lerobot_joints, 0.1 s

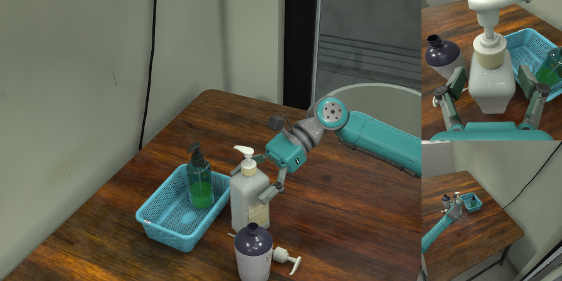R joints -16 14 100 49 -65 131, 902 342 872, 41 83 -38, 90 -44 0, 82. Camera 539 1030 1576, 44 -67 -60, -86 -50 -7
{"j1.pos": -16.3, "j2.pos": 14.2, "j3.pos": 99.6, "j4.pos": 49.1, "j5.pos": -65.2, "j6.pos": 131.5, "grip.pos": 86}

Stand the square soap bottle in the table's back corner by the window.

{"j1.pos": -16.4, "j2.pos": 14.1, "j3.pos": 98.9, "j4.pos": 49.2, "j5.pos": -64.5, "j6.pos": 130.9, "grip.pos": 86}
